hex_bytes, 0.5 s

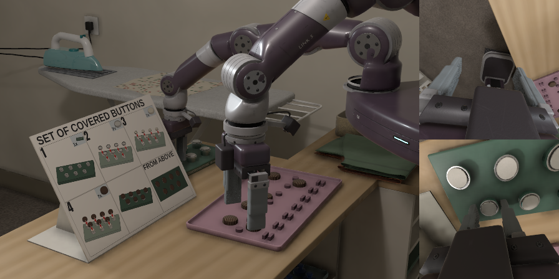R -97 675 1777, 0 100 0, 59 0 80, 41. L 57 464 986, 0 100 0, -33 0 95, 94. Base. Camera 1503, 0 33 94, 100 0 0

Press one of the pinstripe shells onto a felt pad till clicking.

7888416937F982481D739800800800800800800000800800800
